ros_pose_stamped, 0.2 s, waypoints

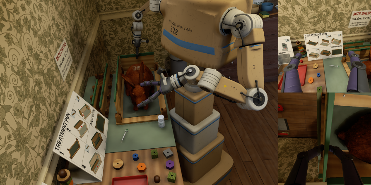R 50 -551 155, 14 -5 -99, 54 84 4, 2, tips 0 -7 145, 0 12 146. L 443 100 377, 71 -60 -37, -65 -76 0, 126, tips 0 75 146, 0 -74 147. Base. Camera 838 766 984, -40 -69 -61, -81 57 -12
right_pose: {position: {x: 0.0495, y: -0.5514, z: 0.1547}, orientation: {x: 0.283, y: 0.956, z: -0.003, w: 0.075}}
right_gripper: {position: 0.0024}
right_thumb: {thumb_x: 0.0000, thumb_y: -0.0070, thumb_z: 0.1450}
right_index: {index_x: 0.0000, index_y: 0.0120, index_z: 0.1457}
left_pose: {position: {x: 0.4427, y: 0.1002, z: 0.3767}, orientation: {x: 0.778, y: -0.285, z: 0.526, w: 0.193}}
left_gripper: {position: 0.1261}
left_thumb: {thumb_x: 0.0000, thumb_y: 0.0745, thumb_z: 0.1460}
left_index: {index_x: 0.0000, index_y: -0.0740, index_z: 0.1466}
base: {forward: 0.0000, left: 0.0000, turn_left: 0.000}

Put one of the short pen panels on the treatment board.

right_pose: {position: {x: 0.0495, y: -0.5513, z: 0.1492}, orientation: {x: 0.284, y: 0.956, z: -0.003, w: 0.075}}
right_gripper: {position: 0.0000}
right_thumb: {thumb_x: 0.0000, thumb_y: 0.0143, thumb_z: 0.1325}
right_index: {index_x: 0.0000, index_y: -0.0192, index_z: 0.1271}
left_pose: {position: {x: 0.4424, y: 0.1003, z: 0.3768}, orientation: {x: 0.778, y: -0.285, z: 0.526, w: 0.193}}
